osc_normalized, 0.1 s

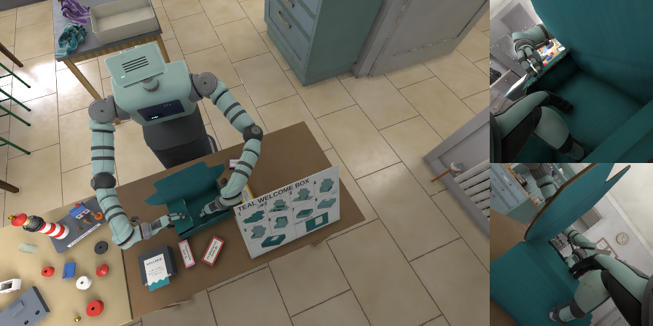R 622 -51 856, 0 56 -83, -14 82 56, 64, tips 13 1 104, 18 78 105, 3 77 105. L 597 92 794, -14 -3 -99, -17 99 -1, 73, tips 13 4 105, 18 -82 106, 4 -81 103. Base. Camera 957 178 1878, -44 10 -89, 29 95 -4

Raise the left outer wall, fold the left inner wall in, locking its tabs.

[0.000, 0.000, -0.002, -0.005, -0.001, -0.003, -0.59, 0.000, 0.000, 0.000, 0.000, 0.000, 0.000, 0.000, 0.000, 0.000, 0.000, 0.000, 0.000, 0.000, 0.000, 0.000, -0.80, 0.000, 0.000, 0.000, 0.000, 0.000, 0.000, 0.000, 0.000, 0.000, 0.000, 0.000, 0.000]
